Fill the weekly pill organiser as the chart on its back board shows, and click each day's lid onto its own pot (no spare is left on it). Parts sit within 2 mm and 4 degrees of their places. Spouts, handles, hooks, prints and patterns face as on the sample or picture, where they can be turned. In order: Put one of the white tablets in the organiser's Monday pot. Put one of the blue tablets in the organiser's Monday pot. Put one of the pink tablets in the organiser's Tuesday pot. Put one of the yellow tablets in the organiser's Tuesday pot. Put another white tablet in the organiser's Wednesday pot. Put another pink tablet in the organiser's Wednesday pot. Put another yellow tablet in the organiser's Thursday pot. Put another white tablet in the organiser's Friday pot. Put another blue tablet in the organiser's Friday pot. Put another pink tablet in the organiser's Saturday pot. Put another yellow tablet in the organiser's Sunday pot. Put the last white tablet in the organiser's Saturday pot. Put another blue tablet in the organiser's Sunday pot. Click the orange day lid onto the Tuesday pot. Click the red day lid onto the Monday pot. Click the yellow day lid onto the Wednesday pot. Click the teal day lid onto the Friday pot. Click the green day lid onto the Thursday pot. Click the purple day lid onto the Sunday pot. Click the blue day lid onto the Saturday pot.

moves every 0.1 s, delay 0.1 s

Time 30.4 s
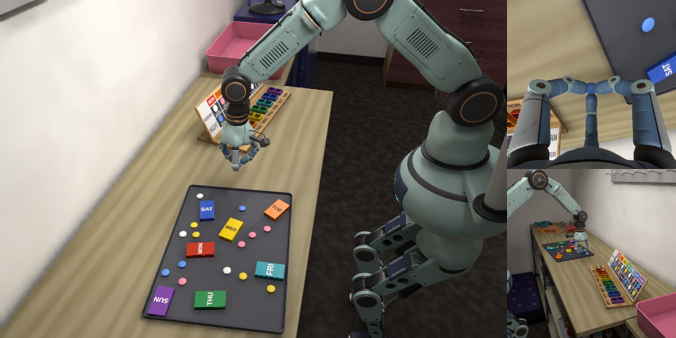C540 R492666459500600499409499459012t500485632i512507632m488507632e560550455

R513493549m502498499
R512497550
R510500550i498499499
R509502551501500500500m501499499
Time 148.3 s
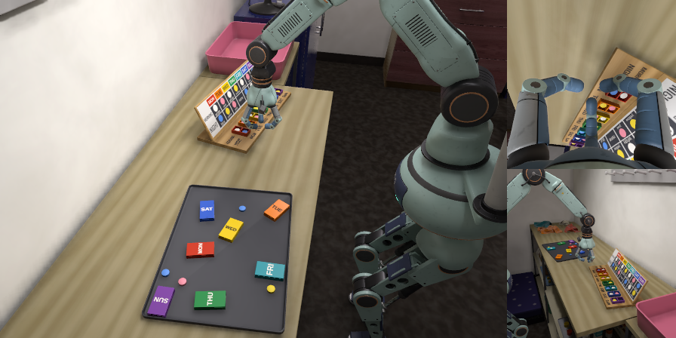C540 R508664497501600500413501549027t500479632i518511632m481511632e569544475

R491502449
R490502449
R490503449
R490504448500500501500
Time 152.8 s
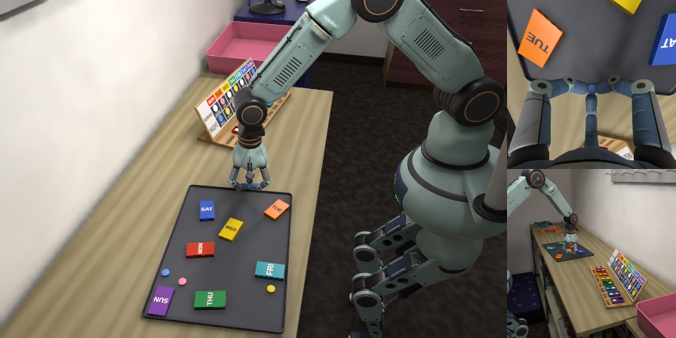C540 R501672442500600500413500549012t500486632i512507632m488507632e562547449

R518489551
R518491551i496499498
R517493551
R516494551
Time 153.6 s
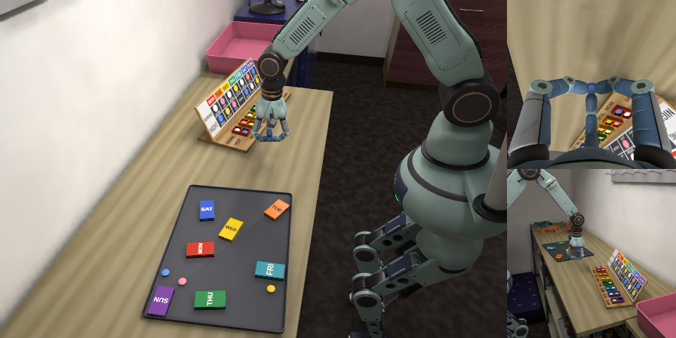C540 R516664487500600499413500549012t500486632i512507632m488507632e573538469

R514497551
R514498552
R514499553
R513499553
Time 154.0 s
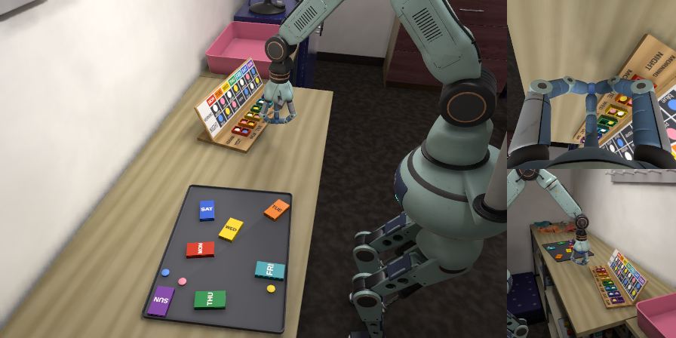C540 R522663509500600499413500549012t500486632i512507632m488507632e576539479

R512499554
R511501554
R510502554
R509503554
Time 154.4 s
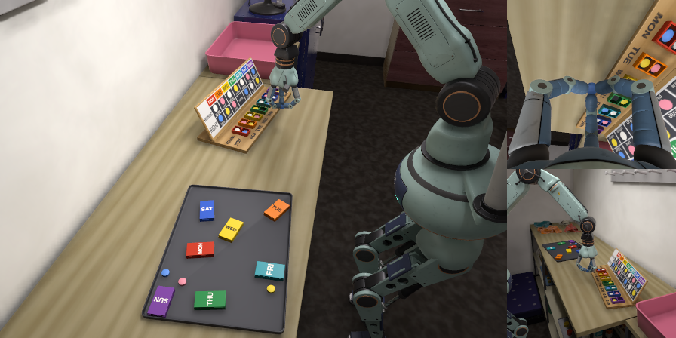C540 R528663533500600499413500549012t500486632i512507632m488507632e577543490

R507504553
R504505553
R502507554m504499498
R498509553i495499498m504498498
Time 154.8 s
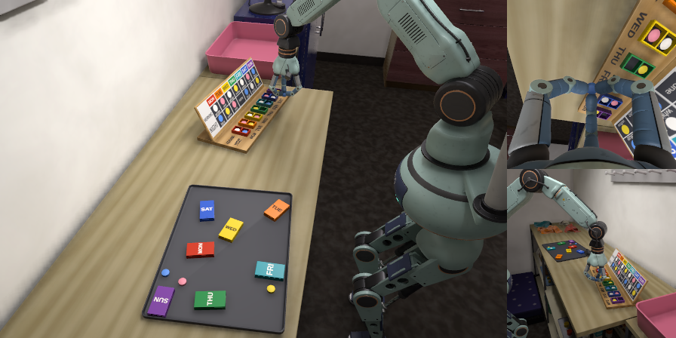C540 R531664556500600499413501549012t500486632i512507632m488507632e578552503

R494511552t500502498
R489513544m505498497
R485513536
R483512525i496497497
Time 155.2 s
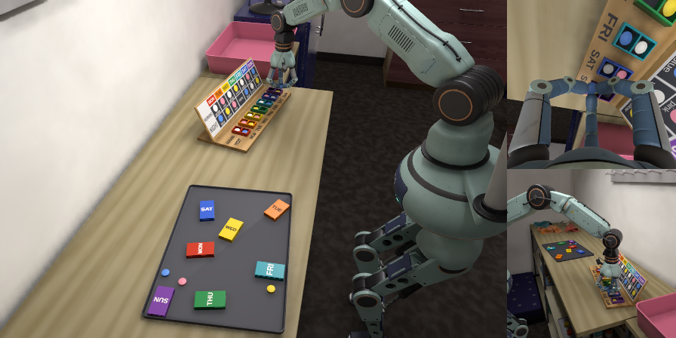C540 R529669578500600499413501549012t500486632i512508633m488507633e576570516

R484510517
R488507509t500502499m504498497
R492505504t500502500i497498498m503499498
R495503502
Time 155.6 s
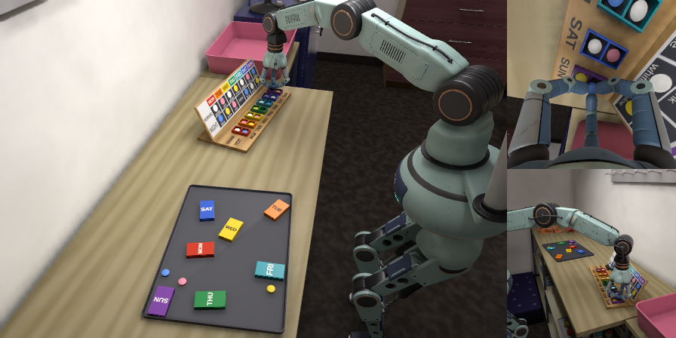C540 R523673587501600499413501549012t500486632i512508633m488507632e573586521

hold
hold
hold
R500503500
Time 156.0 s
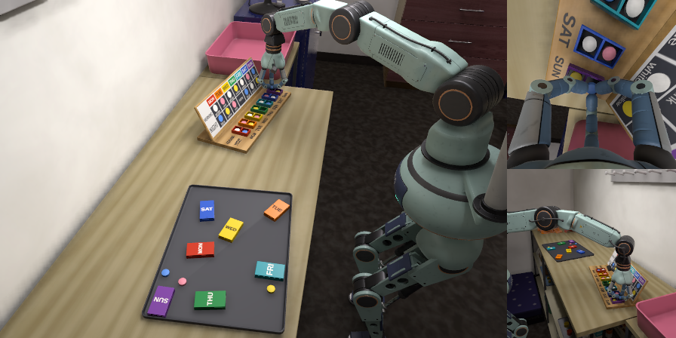C540 R522674587500600500413500549011t500486633i512508633m489507632e573588521

R499506500
hold
hold
hold
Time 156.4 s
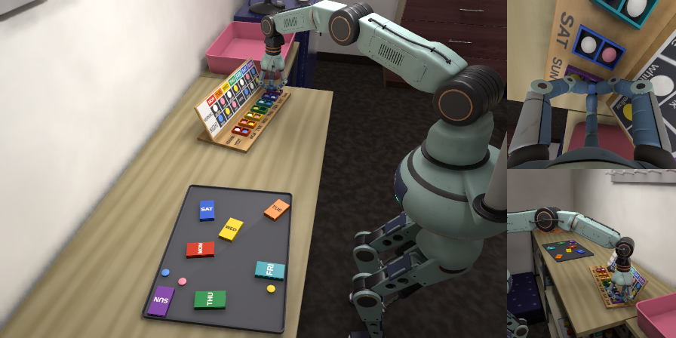C540 R521676587500600500413500549011t500486633i512508633m489507632e573589521

Rt500501499i498499499m501499499
Rt500501500i499500500m501500500
Rt500498500i502501500m498501500
Rt500495500i504502500m496502500
Rt500494500i505503500m495503500
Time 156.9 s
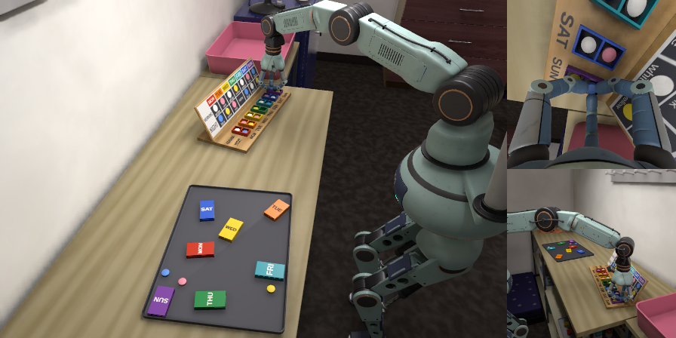C540 R521676587500600500413500549012t500486633i512508633m488507632e573589521

Ri504502500m496502500
hold
Ri501500500
R500497498
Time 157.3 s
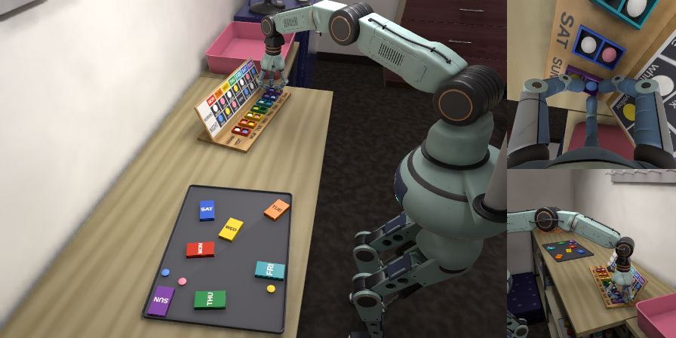C540 R521676587500600500413500549023t500480633i516511633m484510632e573589521

R499491496500499500500
R498485491t500488501i510505500m490506500
R496482483500497500500t500485505i520511513m479512513
R493481473500495500500t500475512i522512512m478512512
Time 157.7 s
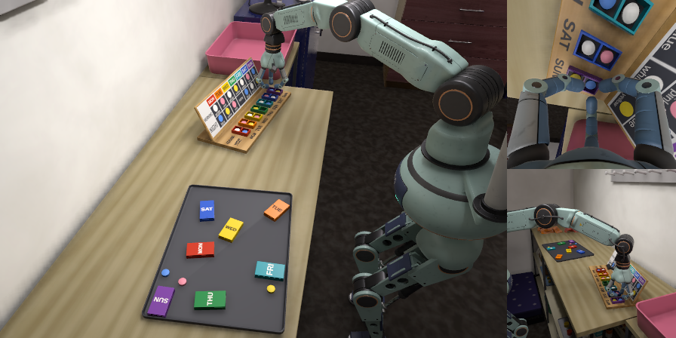C540 R521672585500600500413500549027t500478633i518511633m482511632e573585520

R491482464499494500500t500479512
R489484456499494500500i511506503m490506504
R488487452499493500500i506504502
R487490449499492500500t500498500
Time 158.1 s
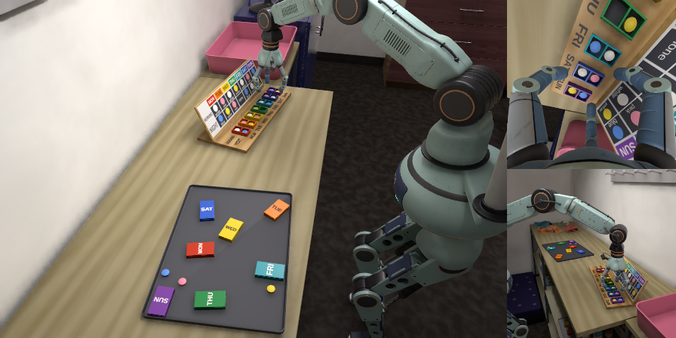C540 R517665570500600499409500541078t500451647i540523645m460523645e571569511

R487492449498492500500
R488493449498492500500m499500500
R488494450498492500500
R487495449498492500500
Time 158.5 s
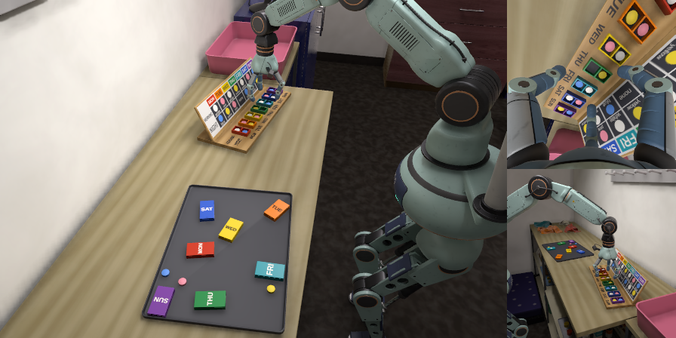C540 R512661548500600498404500530085t500450647i544526646m456525646e570557499

R487496449499492500500
R487497449499492500500
R488498450498492500500
R487498449498492500500
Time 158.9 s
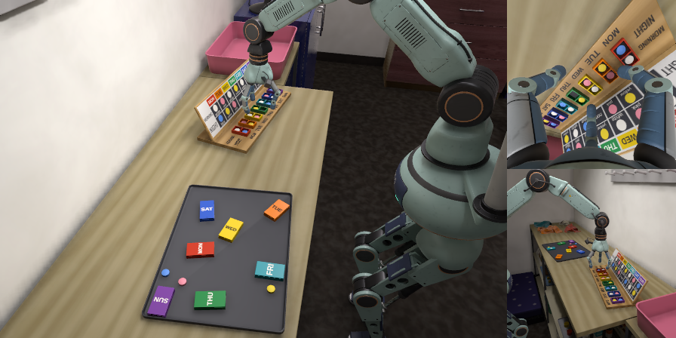C540 R506659525500600497402500518085t500449647i544526647m456525646e568551487

R487498449498492500500
R487499448498492500500
R487500449499492501500
R488500449499492501500
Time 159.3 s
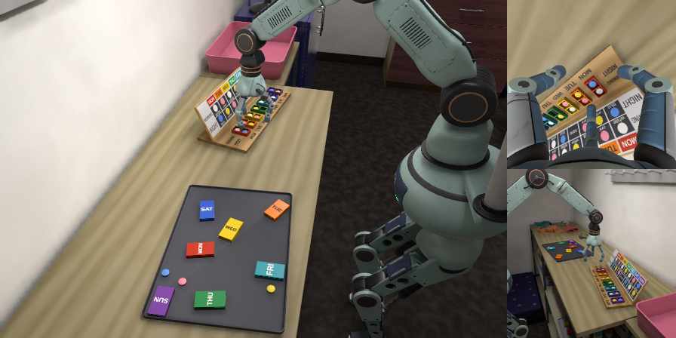C540 R500658502500600495400501505085t500449647i544526647m456525646e566547477

R488500449498492500500
R487501448498492500500
R487502450498492501500
R487501449498492501500
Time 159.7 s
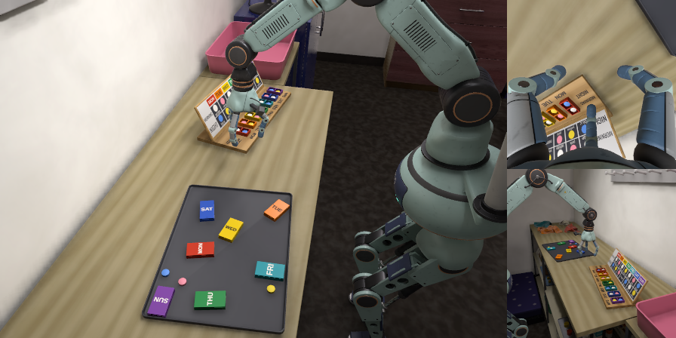C540 R494659480501600493400500493085t500449647i544526647m456525646e564547468

R487501449499492501500
R487503448499492501500
R487503449498492501500
R487503449498491501500
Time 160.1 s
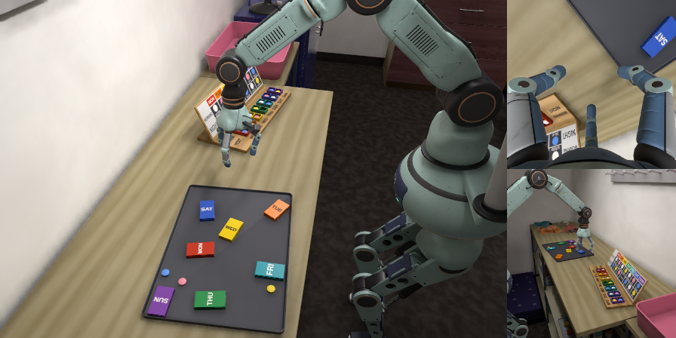C540 R489659457500600492402499481085t500449647i544526647m456525646e561549458

R488504449498492501500
R488504449499492501500
R488504449499492501500
R487505450498492501500
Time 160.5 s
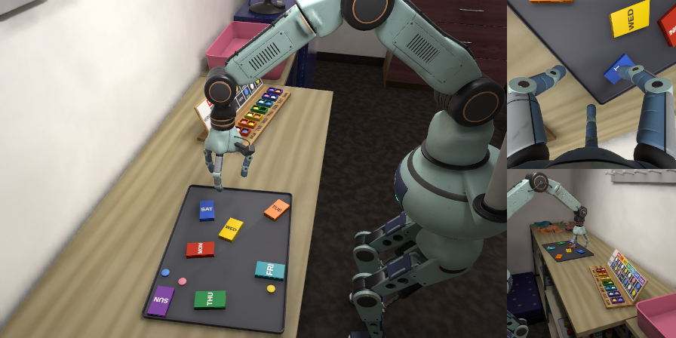C540 R483661434500600490405497468085t500449647i544526647m456525646e557554448

R487506450498492501500
R488506450498492501500
R488507448499492501500
R488508452499493501500
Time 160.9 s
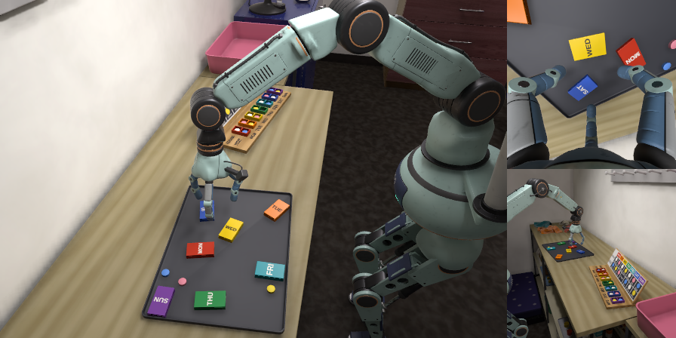C540 R477663412501599488410496457085t500449647i544526647m456525646e552562437

R489509456498493501500
R491509463498494501500
R493510471499496501500
R495510479499497501500
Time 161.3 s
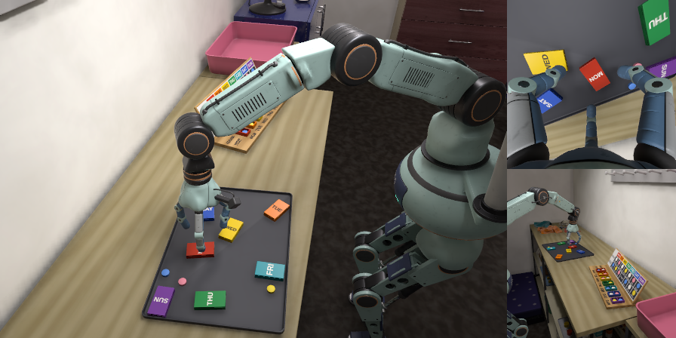C540 R472667393501599487415494448085t500449647i544526647m456525646e549574427

R496509488499498501500
R498506494
R499503497
hold
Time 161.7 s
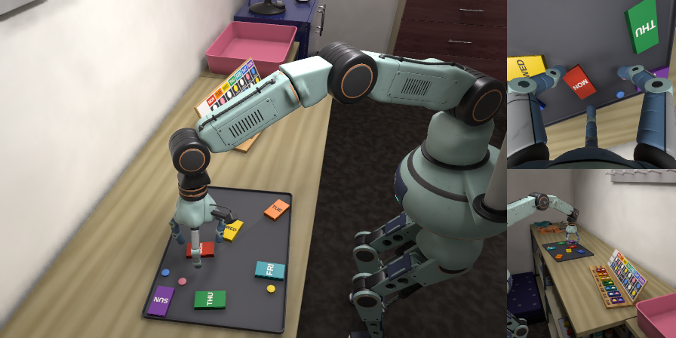C540 R471671386501599486417493445085t500449647i544526647m456525646e547581424

hold
hold
R500506502500499500500
R499512502
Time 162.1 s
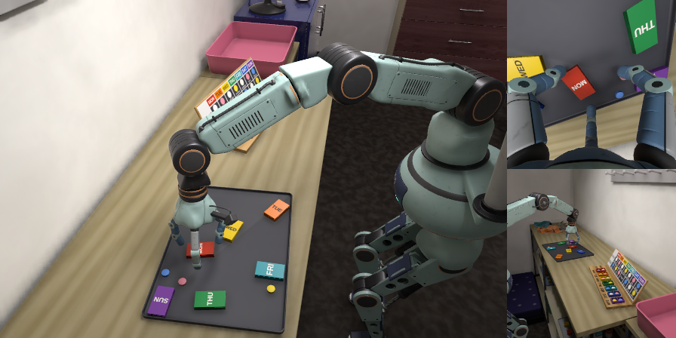C540 R470671386500599486417493445085t500449647i544526647m456525646e547581424

R499514502500499500500
R499511501
R500508500
R500506499
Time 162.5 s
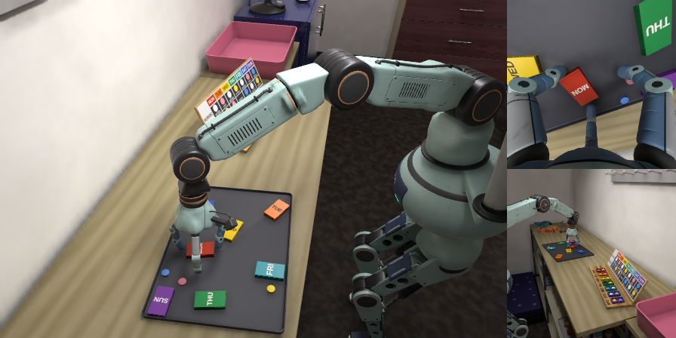C540 R470677387501599486417493444085t500449647i544526647m456525646e546584424

hold
hold
Rt500505500i496497500m505498500
hold
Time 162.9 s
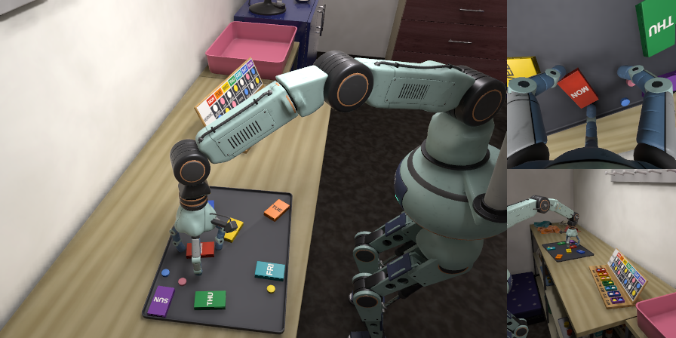C540 R470678386501599486417493444085t500450647i544526647m456525646e546585424

Rt500505500i496497500m504498500
Rt500504499i496497499m504497499
Rt500505499i494496499m506496499
Rt500510498i488493498m513492498
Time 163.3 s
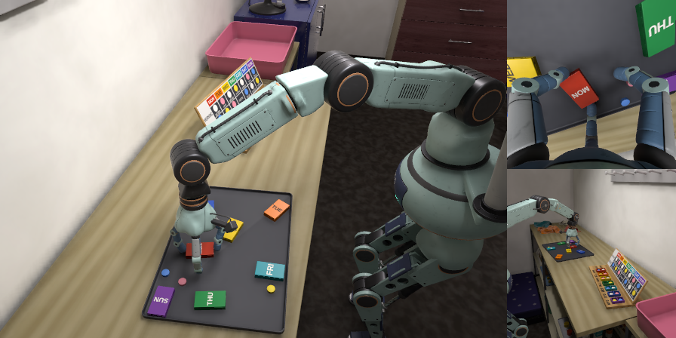C540 R470678386501599486417493444074t500455647i539522646m460523646e546585424

Rt500513498i485492497m517489497
R500496500t500510498i491495498m512490497
R500492500t500511498i496498500m508489498
R501488500t500509498i502501501m504488498
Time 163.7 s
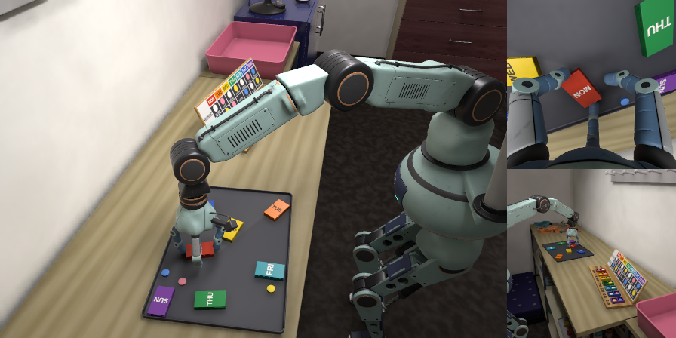C540 R470676386501599486417493444061t500456646i526515644m466525646e546585424

R501487500t500507498i504503502m502489499
R500489500t500506498i505503501m502490499
R499491500t500505499i505503501m503491499
Rm503493499
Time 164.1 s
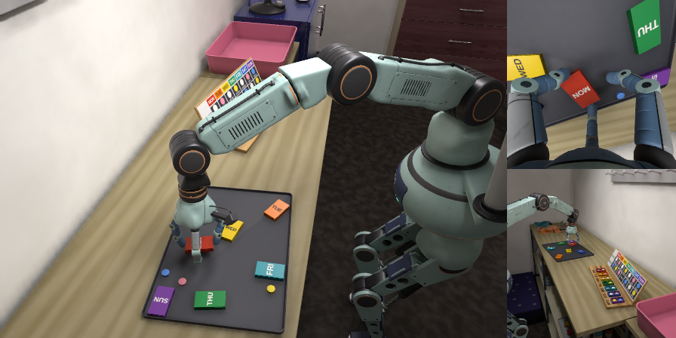C540 R470671386501599486417493444066t500456646i530517645m462523646e547582424

R500499500t500505499i503502500
Ri502501500m503494499
Rt500504499
R500499501i502501501m503495500
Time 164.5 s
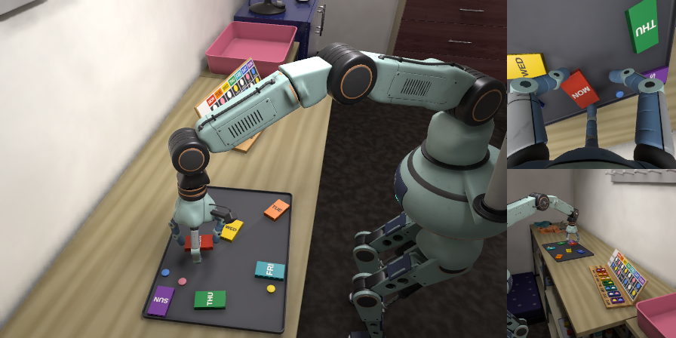C540 R470671386501599486417493444069t500456646i533519646m461523646e547581424

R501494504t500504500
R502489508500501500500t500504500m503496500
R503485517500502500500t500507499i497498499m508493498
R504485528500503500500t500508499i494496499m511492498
